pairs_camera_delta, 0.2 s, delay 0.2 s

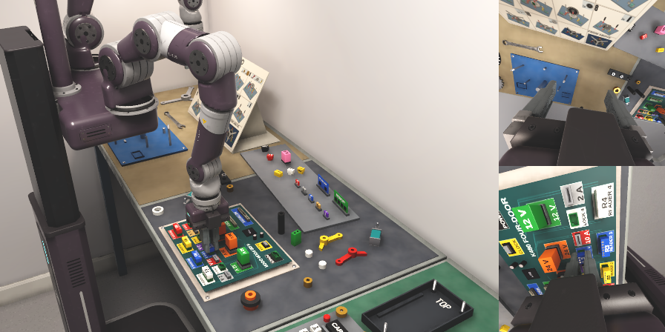R -98 197 1334, 3 88 48, -89 24 -38, 13. L -176 -317 1751, 3 88 48, 51 40 -76, 94. Base. Camera 846, -3 -88 -48

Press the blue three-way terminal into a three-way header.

R: position x=+0 y=+0 z=-1 rotation rx=-0.3 ry=+0.2 rz=-0.3 grip=+11 | L: position x=+0 y=+0 z=+0 rotation rx=-0.1 ry=+0.0 rz=+0.0 | base forward=+0 left=+0 turn_left=+0.0
